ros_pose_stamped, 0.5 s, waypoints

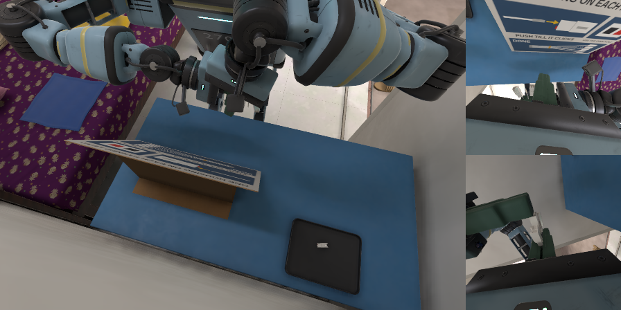R 386 95 280, 4 98 -20, -2 -20 -98, 1. L 447 60 298, 0 -19 -98, -22 -96 19, 0. Base. Camera 738 126 699, -42 -9 -90, -21 98 0
right_pose: {position: {x: 0.3865, y: 0.0953, z: 0.2804}, orientation: {x: -0.775, y: 0.020, z: -0.011, w: 0.631}}
right_gripper: {position: 0.0013}
left_pose: {position: {x: 0.4470, y: 0.0596, z: 0.2977}, orientation: {x: 0.989, y: -0.110, z: 0.010, w: 0.095}}
left_gripper: {position: 0.0000}
base: {forward: 0.0000, left: 0.0000, turn_left: 0.000}

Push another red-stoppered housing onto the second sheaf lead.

right_pose: {position: {x: 0.3869, y: 0.0951, z: 0.2808}, orientation: {x: -0.775, y: 0.017, z: -0.009, w: 0.632}}
right_gripper: {position: 0.0001}
left_pose: {position: {x: 0.4364, y: 0.0615, z: 0.2977}, orientation: {x: 0.989, y: -0.116, z: 0.008, w: 0.095}}
base: {forward: -0.0003, left: 0.0002, turn_left: 0.000}
